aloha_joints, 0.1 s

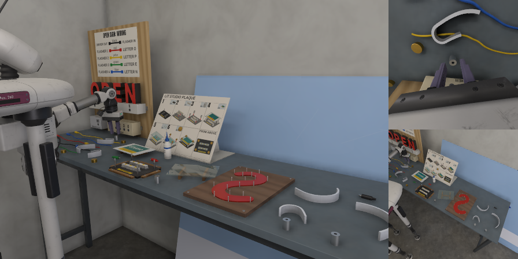R joints -47 103 78 70 84 98 152, 859 111 49, 13 -1 -99, -4 100 -1, 33. Torso joints 419. Base. Camera -545 -913 406, 91 35 -21, 36 -93 -2
[-0.821, 1.801, 1.361, 1.227, 1.472, 1.718, 2.657, 0.30, 0.419, 0.000, 0.000, 0.000]

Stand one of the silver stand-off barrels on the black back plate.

[-0.817, 1.782, 1.375, 1.228, 1.485, 1.698, 2.657, 0.30, 0.419, 0.000, 0.000, 0.000]
